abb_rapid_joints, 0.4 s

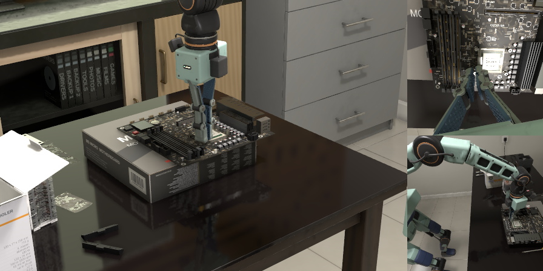R joints -1 67 3 55 -5 58 -13, 689 22 849, 0 -1 -100, 31 -95 1, 5. Torso joints 402. Camera -322 778 1416, 73 -54 -42, -61 -80 -2
MoveAbsJ [-0.7,67.1,3.5,55.2,-4.6,57.7,-13.3], vmax, fine, tool0;
g_MoveTo 5.3;
Set_torso [402.5];

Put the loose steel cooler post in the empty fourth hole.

MoveAbsJ [-4.9,67.0,-6.0,55.4,5.8,57.6,30.1], vmax, fine, tool0;
g_MoveTo 0.0;
